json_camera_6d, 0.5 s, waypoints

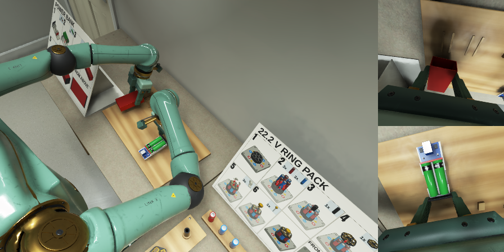R -87 45 977, -5 57 82, -62 -66 42, 50. L -225 -119 1070, -37 66 66, 50 74 -45, 50. Base. Camera 878, 3 -56 -83
{"right": {"position": [-0.087, 0.045, 0.977], "rotation": [-0.785, 0.483, -0.389, -0.618, -0.664, 0.421], "gripper": 0.050}, "left": {"position": [-0.225, -0.119, 1.070], "rotation": [0.783, -0.164, 0.600, 0.502, 0.736, -0.454], "gripper": 0.050}, "base": [0.000, 0.000, 0.000]}

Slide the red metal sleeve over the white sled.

{"right": {"position": [-0.067, 0.078, 0.955], "rotation": [-0.997, -0.059, -0.039, 0.028, -0.835, 0.550], "gripper": 0.035}, "left": {"position": [-0.175, -0.104, 1.038], "rotation": [0.359, -0.587, 0.726, 0.921, 0.350, -0.172], "gripper": 0.035}, "base": [0.000, 0.000, 0.000]}
